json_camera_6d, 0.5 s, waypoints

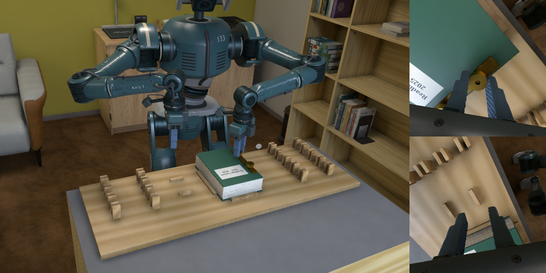R -104 17 1248, -7 88 47, -17 -47 86, 31. L 121 52 1359, -6 87 48, 54 -38 75, 24. Base. Camera 1609, 6 -88 -48
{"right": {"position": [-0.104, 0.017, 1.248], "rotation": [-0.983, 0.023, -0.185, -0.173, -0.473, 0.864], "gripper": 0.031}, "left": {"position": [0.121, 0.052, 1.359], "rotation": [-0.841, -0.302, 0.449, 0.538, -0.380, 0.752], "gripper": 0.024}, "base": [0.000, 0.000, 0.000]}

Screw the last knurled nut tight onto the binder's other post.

{"right": {"position": [-0.104, 0.017, 1.248], "rotation": [-0.983, 0.026, -0.184, -0.173, -0.485, 0.857], "gripper": 0.031}, "left": {"position": [0.120, 0.052, 1.359], "rotation": [0.014, -0.483, 0.876, 0.998, 0.054, 0.014], "gripper": 0.000}, "base": [-0.001, -0.001, 0.000]}
